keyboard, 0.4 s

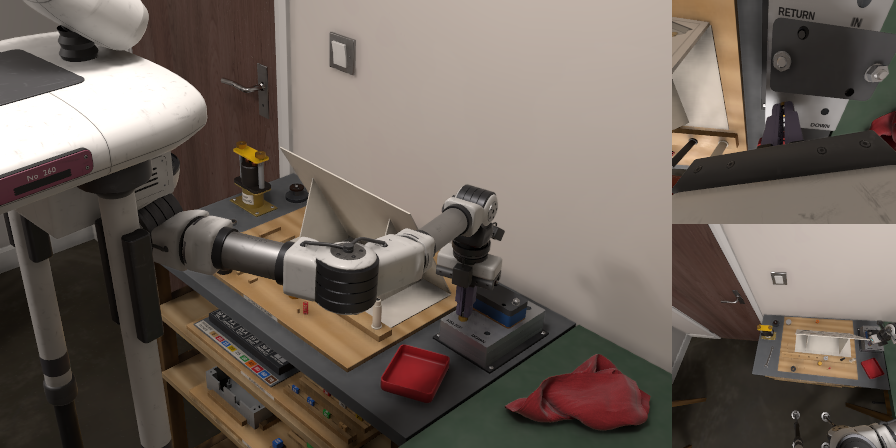R 249 944 1324, -1 100 0, 88 0 -48, 4. Base. Camera 1018, 0 50 87, 100 0 0

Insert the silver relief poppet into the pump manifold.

> d1 s5 x4
